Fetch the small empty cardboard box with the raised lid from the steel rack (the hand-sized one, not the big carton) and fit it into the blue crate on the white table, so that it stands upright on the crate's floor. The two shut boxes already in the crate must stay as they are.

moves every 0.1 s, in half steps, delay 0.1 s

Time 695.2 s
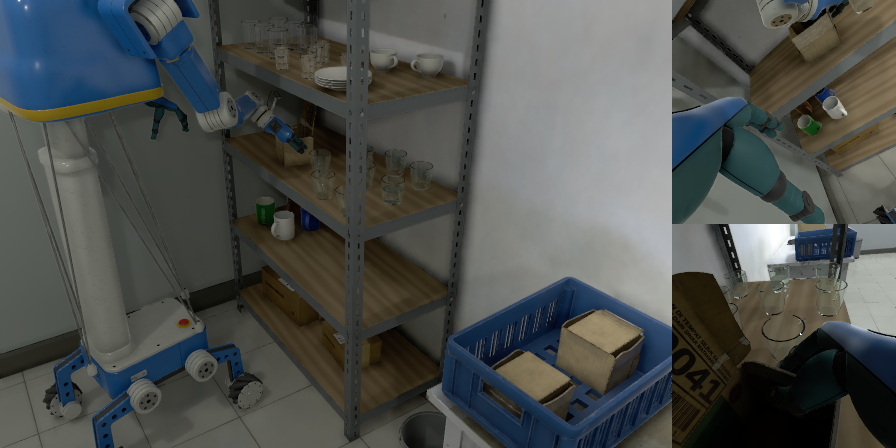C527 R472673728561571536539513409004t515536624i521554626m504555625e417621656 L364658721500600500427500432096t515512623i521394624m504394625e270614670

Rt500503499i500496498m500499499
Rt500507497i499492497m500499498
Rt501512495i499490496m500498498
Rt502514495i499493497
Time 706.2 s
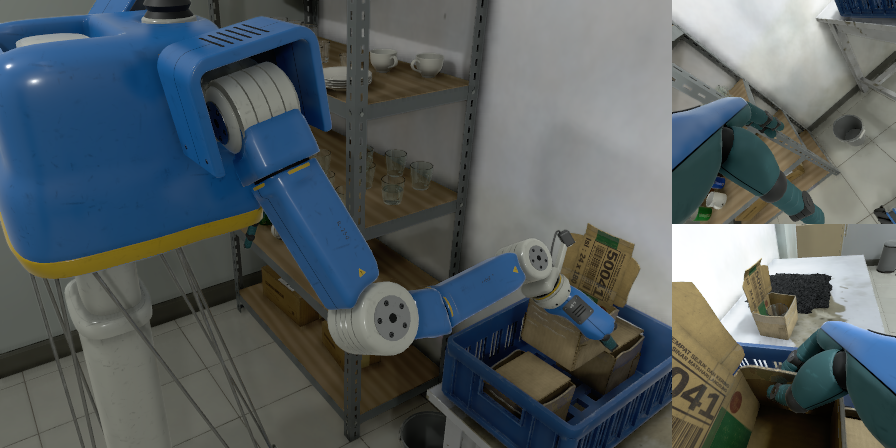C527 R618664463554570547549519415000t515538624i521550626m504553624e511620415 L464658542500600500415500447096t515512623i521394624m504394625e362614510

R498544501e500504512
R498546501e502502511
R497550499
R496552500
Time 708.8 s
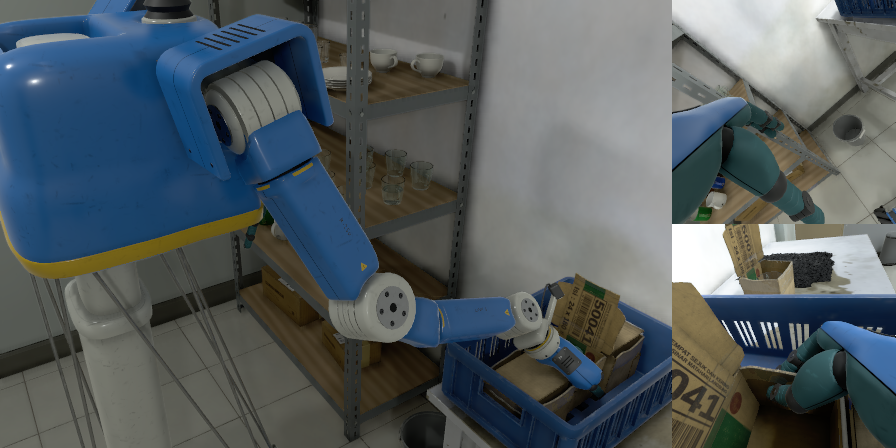C527 R618690462554570547549519415000t515536624i521550625m504553624e511622425 L464658542500600500415500447096t515512623i521394624m504394625e362614510

Rt500491499i500516500m500512500
Rt500488500i500516499m500512501
Rt500494500i500511498m500509501
Ri500506499
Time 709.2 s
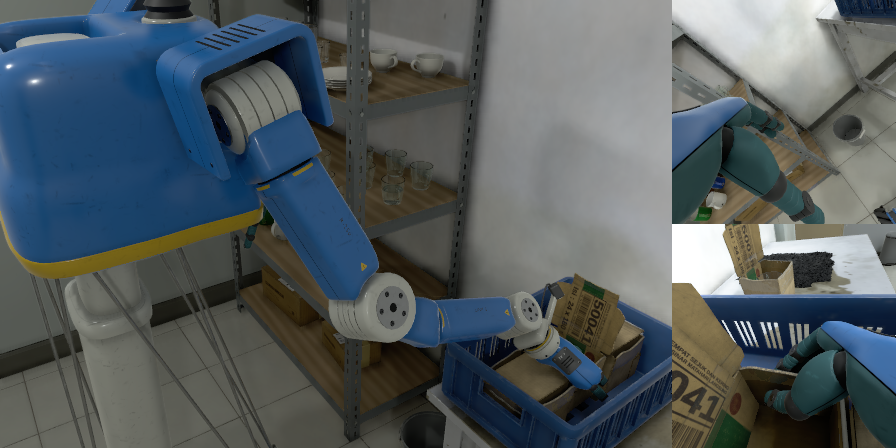C527 R618690462554570547549519415019t515528624i521561626m504563624e511622425 L464658542500600500415500447096t515512623i521394624m504394625e362614510

hold
hold
R496488498m500501500
R492474495
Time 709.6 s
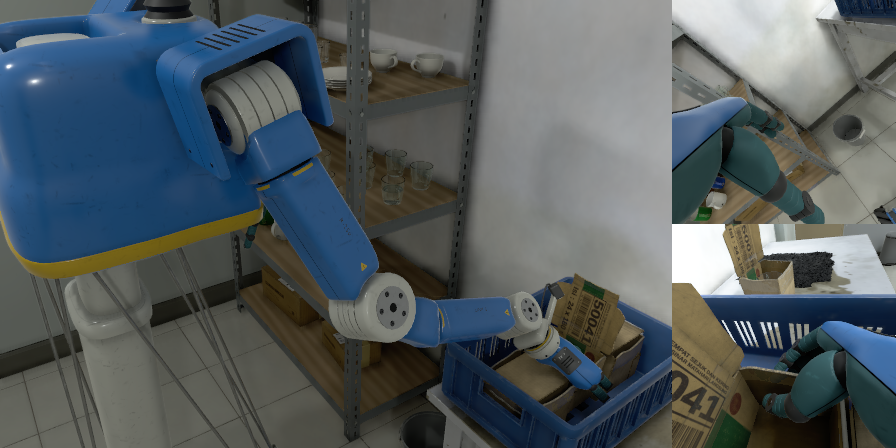C527 R618690462554570547549519415026t515526624i521567625m504567625e511622425 L464658542500600500415500447096t515512623i521394624m504394625e362614510

R486456492e488500465
R481438488e483498454
R474428488t500490500i500510500m500510500e478498450
R468422490e473498451
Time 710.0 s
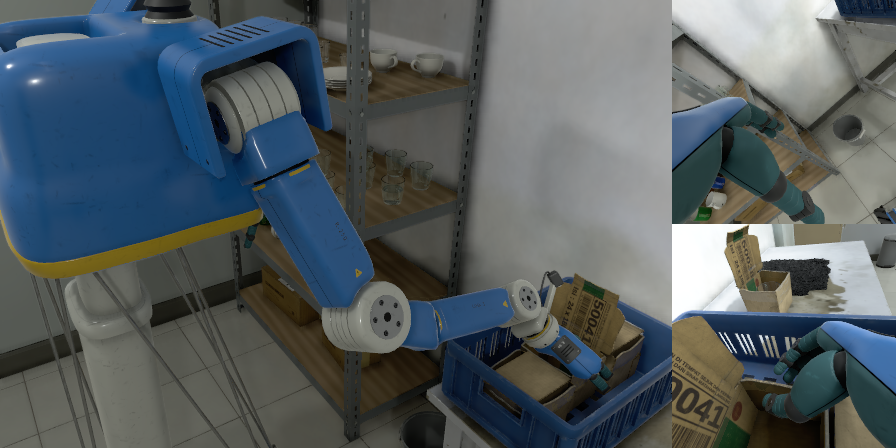C527 R616681460554570547549519415027t515526624i521567625m504568625e509622419 L464658542500600500415500447096t515512623i521394624m504394625e362614510

R451424498e467502455
R431428511e455506460
R413434520e448510467
R405438525e446510475
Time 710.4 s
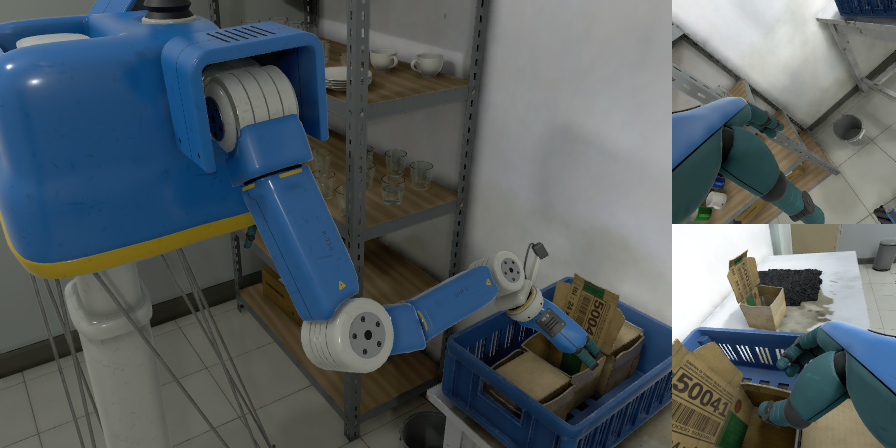C527 R605666461554570547548519415045t515517624i521577625m504577625e502623410 L464658542500600500415500447096t515512623i521394624m504394625e362614510

R407442525e448510481
R413448524e454508487
R428458522e464506492
R447468517
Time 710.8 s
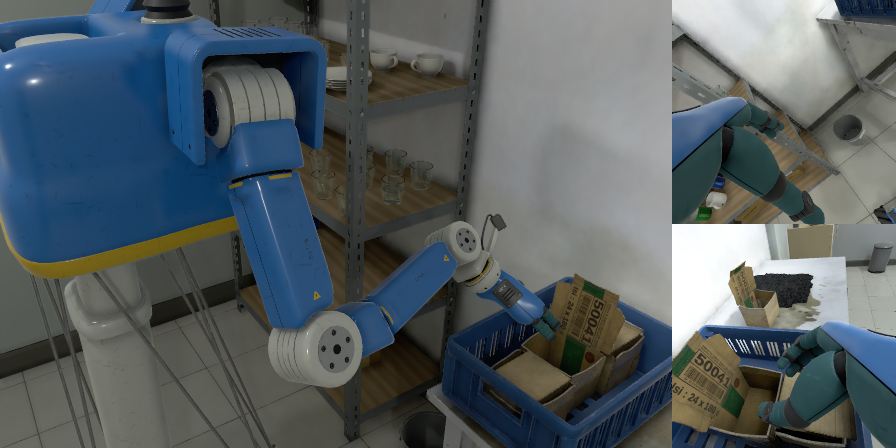C527 R587655465554570547549519415046t515516624i521577625m504577625e491625406 L464658542500600500415500447096t515512623i521394624m504394625e362614510

R469480510
R486490504
hold
hold
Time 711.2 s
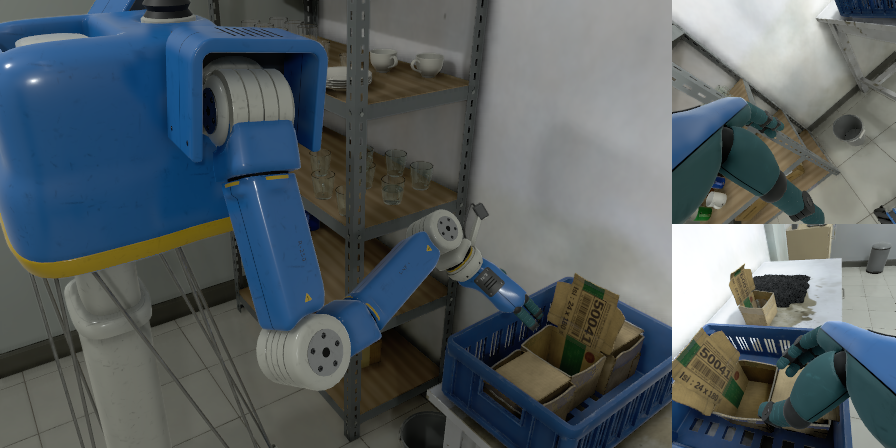C527 R581652467554570547549519415046t515516624i521577625m504577625e488625405 L464658542500600500415500447096t515512623i521394624m504394625e362614510

hold
hold
R498498501
hold
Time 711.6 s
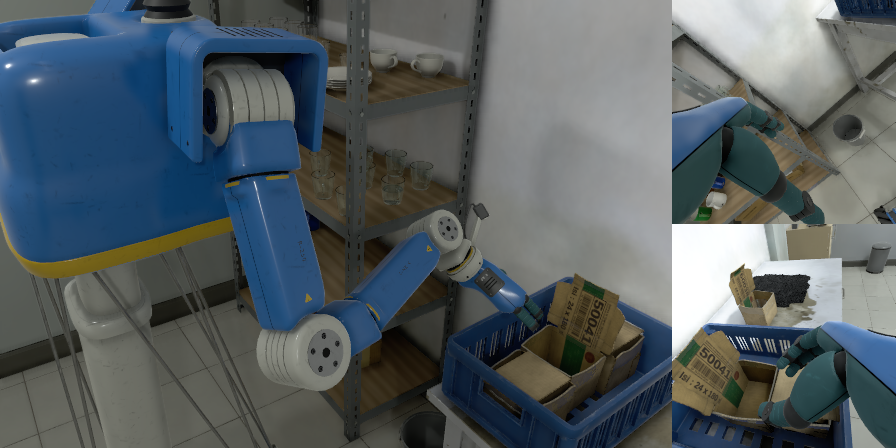C527 R581652467554570547549519415046t515516624i521577625m504577625e488625405 L464658542500600500415500447096t515512623i521394624m504394625e362614510

hold
hold
hold
hold
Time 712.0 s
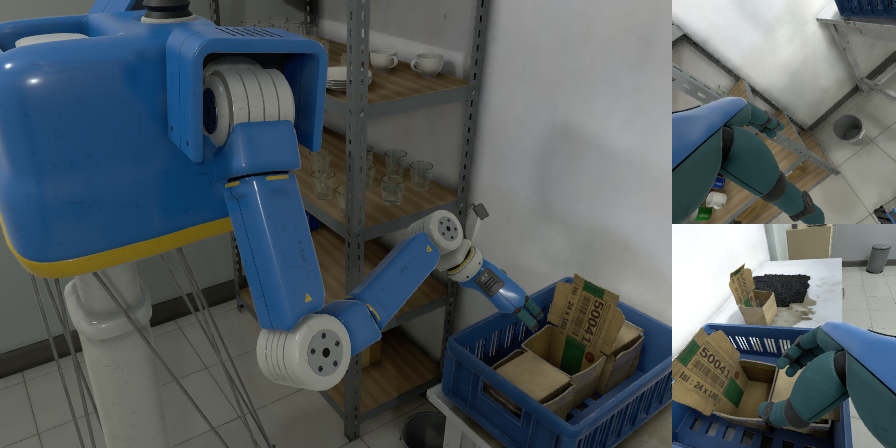C527 R581652467554570547549519415046t515516624i521577625m504577625e488625405 L464658542500600500415500447096t515512623i521394624m504394625e362614510

done
